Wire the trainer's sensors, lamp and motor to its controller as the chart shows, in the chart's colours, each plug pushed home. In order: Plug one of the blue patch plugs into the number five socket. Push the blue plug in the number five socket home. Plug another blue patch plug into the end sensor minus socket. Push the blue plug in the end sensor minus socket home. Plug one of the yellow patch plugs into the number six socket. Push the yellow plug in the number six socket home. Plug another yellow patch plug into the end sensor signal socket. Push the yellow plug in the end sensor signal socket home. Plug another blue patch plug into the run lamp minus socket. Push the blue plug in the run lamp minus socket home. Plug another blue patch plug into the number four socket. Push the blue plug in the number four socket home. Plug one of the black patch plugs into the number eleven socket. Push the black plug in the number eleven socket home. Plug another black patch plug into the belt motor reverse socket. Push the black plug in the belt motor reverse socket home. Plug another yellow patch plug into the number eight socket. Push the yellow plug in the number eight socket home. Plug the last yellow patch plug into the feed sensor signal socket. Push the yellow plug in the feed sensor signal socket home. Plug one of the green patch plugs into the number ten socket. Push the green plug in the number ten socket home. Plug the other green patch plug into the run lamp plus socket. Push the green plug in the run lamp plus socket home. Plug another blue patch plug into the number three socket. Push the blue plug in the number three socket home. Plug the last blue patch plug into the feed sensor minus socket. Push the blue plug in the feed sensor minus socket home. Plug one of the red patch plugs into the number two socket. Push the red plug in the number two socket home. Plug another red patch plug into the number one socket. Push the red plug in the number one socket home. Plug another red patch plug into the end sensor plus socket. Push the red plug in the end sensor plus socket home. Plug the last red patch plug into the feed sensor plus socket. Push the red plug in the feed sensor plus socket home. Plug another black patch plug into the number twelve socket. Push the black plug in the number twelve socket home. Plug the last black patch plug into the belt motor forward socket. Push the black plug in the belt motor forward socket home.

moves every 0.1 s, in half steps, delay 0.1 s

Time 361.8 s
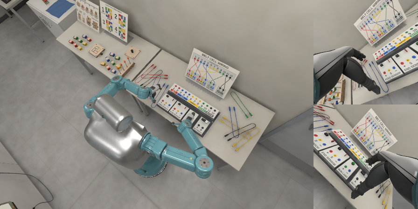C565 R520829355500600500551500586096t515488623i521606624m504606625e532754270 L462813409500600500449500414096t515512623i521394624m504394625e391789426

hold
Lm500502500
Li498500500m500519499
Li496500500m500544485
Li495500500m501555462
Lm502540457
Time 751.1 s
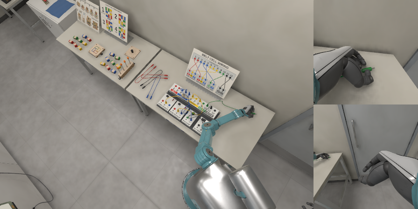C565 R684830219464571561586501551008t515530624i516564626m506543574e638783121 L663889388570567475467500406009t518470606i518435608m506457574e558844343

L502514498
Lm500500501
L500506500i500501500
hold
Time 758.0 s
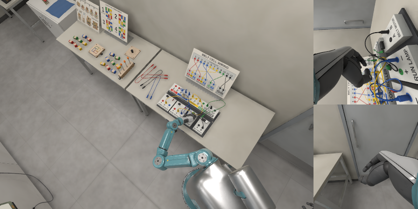C565 R684830219464571561586501551008t515530624i516564626m506543574e638783121 L528853380523561575404524510006t517468607i518438608m506456572e469824282

L584440536503488462500t500502499m500500501
L593442549499486462500t500500499
L592442557496484463500
L585444563492484465500
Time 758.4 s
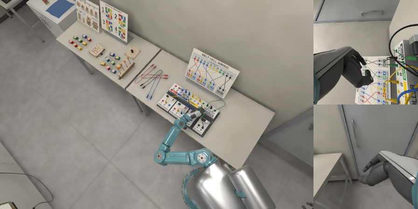C565 R684830219464571561586501551008t515530624i516564626m506543574e638783121 L548839390532552579415552500010t517470606i517435608m506457574e470825296

L579448562488484464500
L570458559482482466500e511424610
L562468552476480467500e525448596
L555480545468478466500e534470583
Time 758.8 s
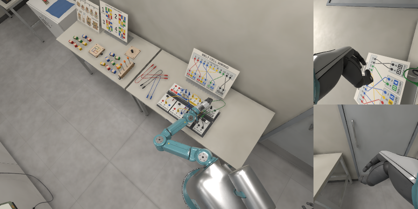C565 R684830219464571561586501551008t515530624i516564626m506543574e638783121 L561830401535553577429569485009t517470606i517435608m506457574e470813314

L554488537462480467500e534486569
L552498520455482469500e536498557
R500500500 L548506504451486472500e533504544
L547514481449490476500e524508531
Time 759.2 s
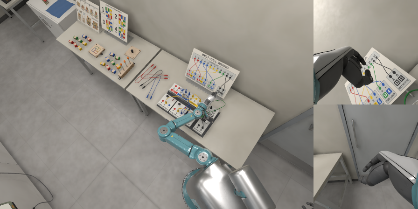C565 R684830219464571561586501551008t515530624i516564626m506543574e638783121 L574829407541567562453574451009t517470606i517435608m506457574e478809331

L545516463448496480500e521510523
L541516444446502483500e513512512
L537516430445506485500e506516503
L532514417445512487500e502520496
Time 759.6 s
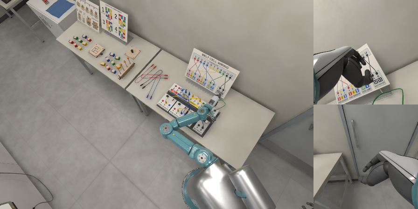C565 R684830219464571561586501551008t515530624i516564626m506543574e638783121 L582833397549579538462558428009t517470606i517435608m506457574e481811334

L527508411447516490500e497528490
L519502406453520490500e496524485
L513498405457524493500e492520483
L509494410460526495500e493510487
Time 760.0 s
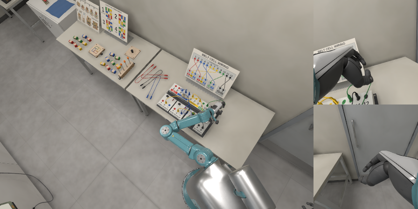C565 R684830219464571561586501551008t515530624i516564626m506543574e638784121 L588834377558582502456533417009t517470606i517435608m506457574e481816332

L506492416464528496500
L503490424466530496500
L502488432470530498500
L502490446474530501500
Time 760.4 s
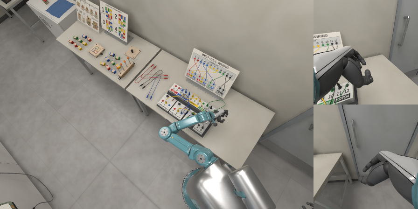C565 R684830219464571561586501551008t515530624i516564626m506543574e638783121 L589832356556576467438512422009t517470606i517435608m506457574e480817330

L504492462477528503500
L507492479481524504500
L507494489488518503500
L504498497494510501500
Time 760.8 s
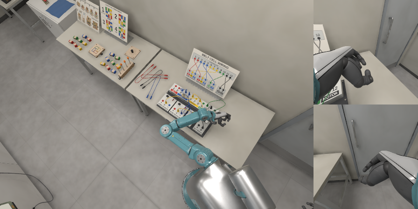C565 R684830219464571561586501551008t515530624i516564626m506543574e638783121 L590830350547571448425501434009t517470606i517435608m506457574e482815335

hold
hold
B500501501
B500506505
B500516513
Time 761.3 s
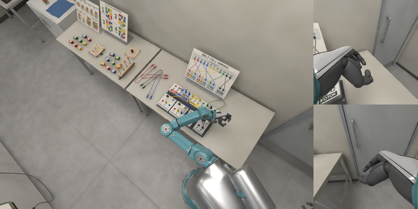C565 R684830220464571561586501551008t515530624i516564626m506543574e638783122 L590830350547571447424501435009t517470606i517435608m506457574e483814335

B500527523
B499537532
B499546539
B498553544
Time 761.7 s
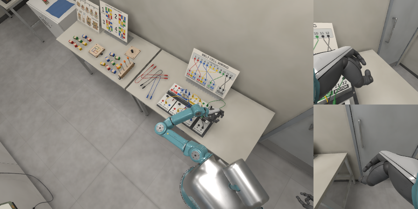C565 R677830240459571557582501558008t515530624i516564626m506543574e638784142 L572830362551571451430501429009t517470606i517435608m506457574e463814340

B498559549
B497563554
B497565556
B497565556
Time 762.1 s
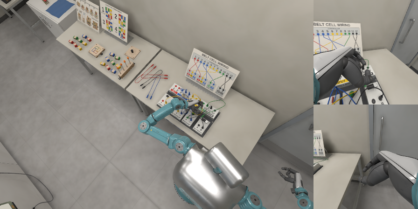C565 R660830273451571551573501568008t515530624i516564626m506543574e635784168 L540830381557571458440501420009t517470606i517435608m506457574e438814343

B497564555
B497562553
B497558549
B498551544
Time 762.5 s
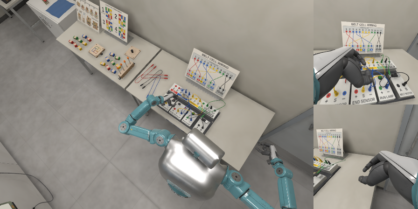C565 R632830311443571542560501580008t515530624i516564626m506543574e626784203 L496830397563571468455501411009t517470606i517435608m506457574e402814342

B499543538
B499535530
B500525521
B500515513
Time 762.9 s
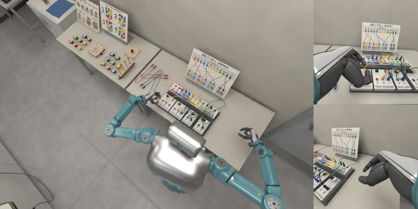C565 R609830335439571535551501586008t515530624i516564626m506543574e616783226 L463830403567571476466501406009t517470606i517435608m506457574e377814338

hold
hold
R488506519498492498500 B500500500
R471510543498482498500
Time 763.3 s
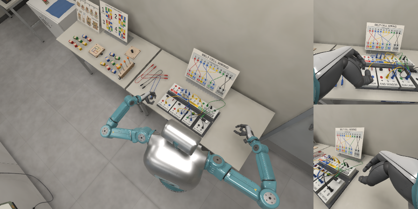C565 R605830339438571534549501587008t515530624i516564626m506543574e614783230 L457830404567571478468501405009t517470606i517435608m506457574e372814337

R458514567497472496500
R456520581497462496500
R455526591497454496500
R452528597496450498500
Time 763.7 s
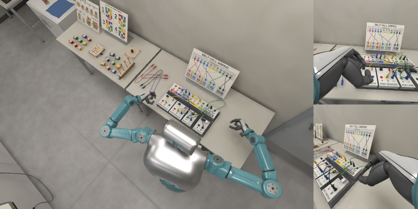C565 R597833351435573520531502595008t515530624i516564626m506543574e624792246 L457830404567571478468501405009t517470606i517435608m506457574e372814337

R448530597496448498500
R445530592498446500500
R437532587500446502500e486556655
R430534582499446506500
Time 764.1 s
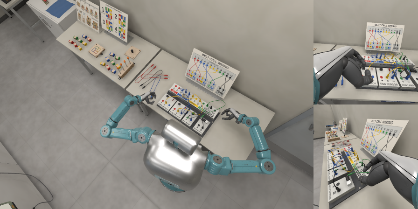C565 R586839369433574492493504600008t515530624i516564626m506543574e629811278 L457830404567571478468501405009t517470606i517435608m506457574e372814337

R426540578501446506500
R425548572501448508500
R433556558501456508500
R442558543501466508500
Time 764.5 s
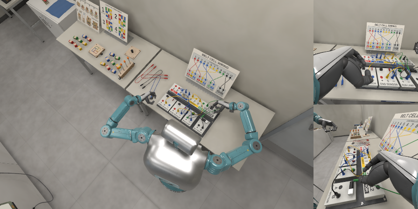C565 R569849386439570463451502587008t515530624i516564626m506543574e614821315 L457830404567571478468501405009t517470606i517435608m506457574e372814337

R459554525502476504500
R474544513500484502500
R487526505500492502500
hold
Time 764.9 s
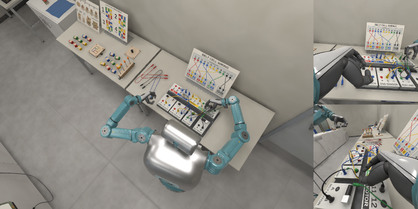C565 R561859390443568453437500577008t515530624i516564626m506543574e605825325 L457830404567571478468501405009t517470606i517435608m506457574e372814337

hold
hold
hold
hold
hold
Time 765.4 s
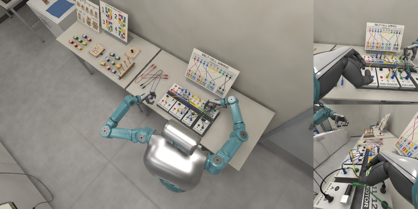C565 R561860390443568453437500577008t515530624i516564626m506543574e605825325 L457830404567571478468501405009t517470606i517435608m506457574e372814337

R500500502
hold
hold
hold
R490508487500498498500
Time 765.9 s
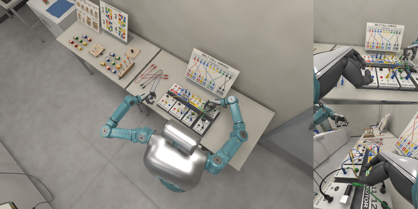C565 R561860391443568453437500577008t515530624i516564626m506543574e605825325 L457830404567571478468501405009t517470606i517435608m506457574e372814337

R479518471500496498500
R478534467500496500500e511518475
R481548474e504520480
R486558482500498500500
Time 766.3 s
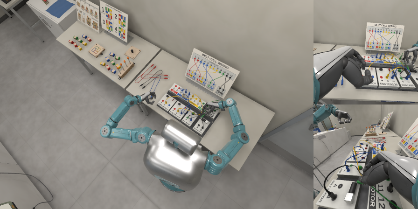C565 R557866385444568452435500576008t515530624i516564626m506543574e607829321 L457830404567571478468501405009t517470606i517435608m506457574e372814337

R491560491
R495548495
R498534500
R500518500
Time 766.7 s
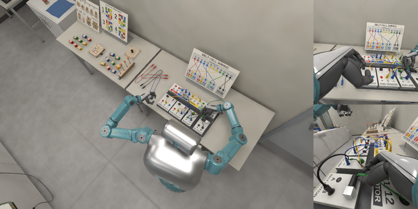C565 R555876383445568452434500575008t515530624i516564626m506543574e604832320 L457830404567571478468501405009t517470606i517435608m506457574e372814337

hold
hold
Rt500504500i500495500
hold
Rt500504500i500494500
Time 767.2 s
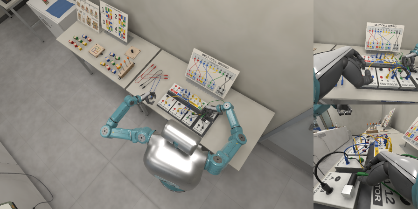C565 R555877384445569452434499575007t515531624i516562626m506543574e604833320 L457830404567571478468501405009t517470606i517435608m506457574e372814337

Rt500504500i501494500
Rt500500499i500498500
Rt500505499i501493498
Rt501510497i502489496m500500497
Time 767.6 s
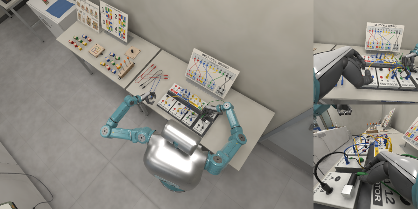C565 R555877384445569452434499575002t515533624i516558626m506543574e604833320 L457830404567571478468501405009t517470606i517435608m506457574e372814337

Rt501513497i502487496
Ri502488496m500500497
Rm500500497
Rm500500497
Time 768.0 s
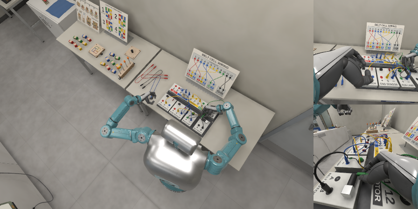C565 R555877384445569452434500575001t515534624i516556626m506544571e604833320 L457830404567571478468501405009t517470606i517435608m506457574e372814337

Rm500500497
hold
Rm500500497
hold
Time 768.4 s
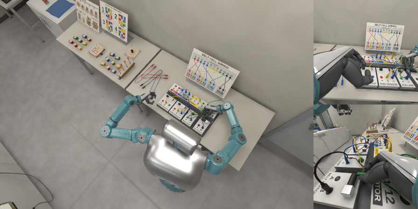C565 R555877384445568452434500575001t515534625i516556626m506544568e604833320 L457830404567571478468501405009t517470606i517435608m506457574e372814337

R500498498t501514496i502486495m500500497
R500478500t501516495i502484494m500500497
R496450500502502496500
R486424500507502489500i503484494m500501498
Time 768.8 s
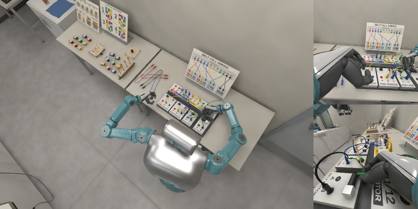C565 R555874384445569452434500575001t515535625i516556626m506544564e606831319 L457830404567571478468501405009t517470606i517435608m506457574e372814337

R470408496515504480500e540452485
R452402494522506470500
R441408491527506463500
R435426490529506457500
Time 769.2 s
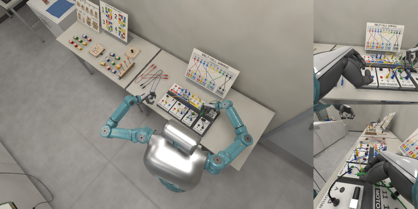C565 R548856383457583463437502578001t514535625i517556626m506545563e613820317 L457830404567571478468501405009t517470606i517435608m506457574e372814337

R433448490531508455500
R437470490533506456500
R440488493533506456500
R446504494533506456500
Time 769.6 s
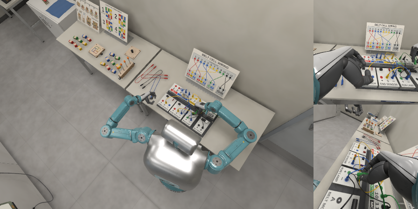C565 R536847382486598487442503581001t514535625i517556626m506545563e611809324 L457830404567571478468501405009t517470606i517435608m506457574e372814337

R448520494533504456500
R450538496533504456500
R452554496533504456500e428506560
R456564497531502461500
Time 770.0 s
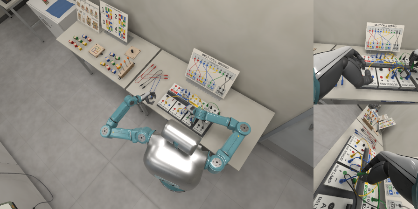C565 R527853381518598511445501584001t514535625i517556626m506545563e599808336 L457830404567571478468501405009t517470606i517435608m506457574e372814337

R464568498528502467500
R474564497521502474500
R482552498517502480500
R492528499
